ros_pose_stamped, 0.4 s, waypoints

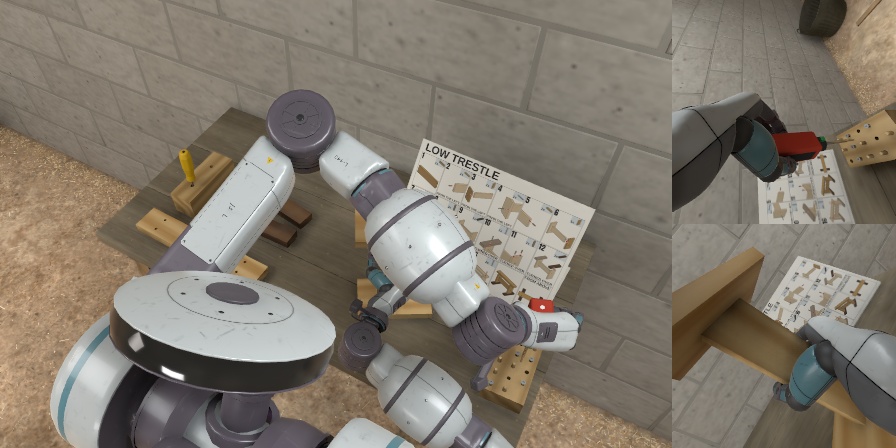R 664 55 152, 75 66 -1, 66 -75 -1, 25, tips 22 29 150, 30 81 151, 6 68 151. L 586 -300 251, 67 24 -70, -34 94 -1, 35, tips 23 -29 153, 30 -84 154, 5 -84 154. Base. Camera -73 -300 1222, 53 36 -77, 51 -86 -4
right_pose: {position: {x: 0.6635, y: 0.0552, z: 0.1517}, orientation: {x: -0.666, y: -0.247, z: -0.658, w: 0.250}}
right_gripper: {position: 0.0249}
right_thumb: {thumb_x: 0.0217, thumb_y: 0.0292, thumb_z: 0.1496}
right_index: {index_x: 0.0303, index_y: 0.0814, index_z: 0.1511}
right_middle: {middle_x: 0.0063, middle_y: 0.0676, middle_z: 0.1513}
left_pose: {position: {x: 0.5859, y: -0.3000, z: 0.2513}, orientation: {x: -0.161, y: 0.907, z: 0.065, w: 0.383}}
left_gripper: {position: 0.0349}
left_thumb: {thumb_x: 0.0226, thumb_y: -0.0289, thumb_z: 0.1531}
left_index: {index_x: 0.0298, index_y: -0.0841, index_z: 0.1544}
left_middle: {middle_x: 0.0054, middle_y: -0.0843, middle_z: 0.1545}
base: {forward: 0.0000, left: 0.0000, turn_left: 0.000}

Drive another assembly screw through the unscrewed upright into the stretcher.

right_pose: {position: {x: 0.6633, y: 0.0553, z: 0.1519}, orientation: {x: -0.666, y: -0.249, z: -0.658, w: 0.247}}
right_gripper: {position: 0.0100}
right_thumb: {thumb_x: 0.0250, thumb_y: 0.0722, thumb_z: 0.1346}
right_index: {index_x: 0.0295, index_y: 0.0648, index_z: 0.1475}
right_middle: {middle_x: 0.0063, middle_y: 0.0566, middle_z: 0.1473}
left_pose: {position: {x: 0.6000, y: -0.2922, z: 0.2496}, orientation: {x: -0.160, y: 0.907, z: 0.064, w: 0.383}}
left_gripper: {position: 0.0198}
left_thumb: {thumb_x: 0.0262, thumb_y: -0.0799, thumb_z: 0.1312}
left_index: {index_x: 0.0292, index_y: -0.0514, index_z: 0.1415}
left_middle: {middle_x: 0.0062, middle_y: -0.0653, middle_z: 0.1473}
